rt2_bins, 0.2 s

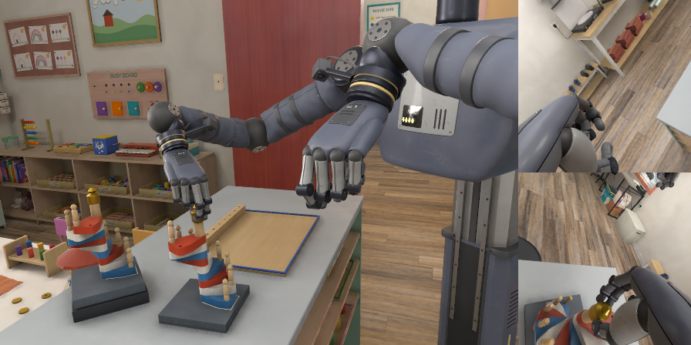R 479 -287 235, 0 0 -100, 2 100 0, 22, tips 14 28 124, 24 66 125, 6 64 125, -10 40 66, -22 39 60. L 453 115 353, 0 0 -100, -98 -18 0, 9, tips 18 -30 106, 18 -64 107, 7 -44 74, -10 -40 66, -22 -39 59. Base. Camera 782 494 541, -49 -83 -26, -85 52 -5

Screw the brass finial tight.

0 128 128 128 128 128 118 243 129 137 125 128 123 126 128 124 126 128 128 125 129 128 126 128 128 128 128 128 128 230 128 128 128 128 128 128 128 128 128 128 128 128 128 128 128 128 128 128
